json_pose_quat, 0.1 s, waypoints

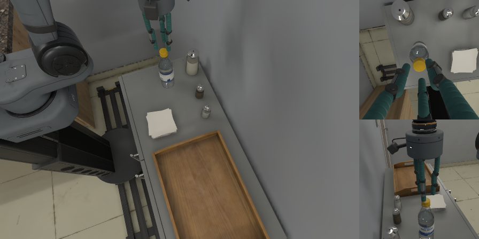R 494 78 250, 0 0 -100, 55 -84 0, 38. Camera 401 -392 703, 11 36 -93, 94 -33 -2
{"arm": {"position": [0.494, 0.078, 0.250], "rotation": [0.001, -0.959, -0.285, 0.001], "gripper": 0.038}}

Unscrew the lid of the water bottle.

{"arm": {"position": [0.493, 0.078, 0.251], "rotation": [0.001, -0.955, -0.295, 0.001]}}
